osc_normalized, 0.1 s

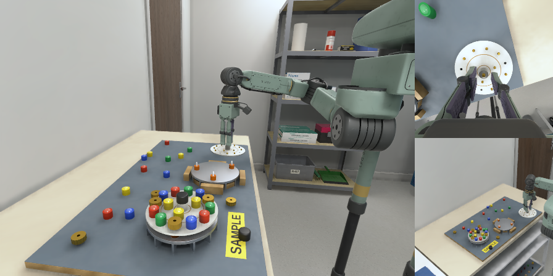R 571 -249 60, 0 0 -100, -38 -92 0, 30. Base. Camera 542 596 315, 13 -95 -28, -99 -14 2

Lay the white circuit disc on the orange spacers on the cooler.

[-0.001, 0.000, -0.027, 0.000, 0.000, 0.000, 0.50, 0.000, 0.000, 0.000]
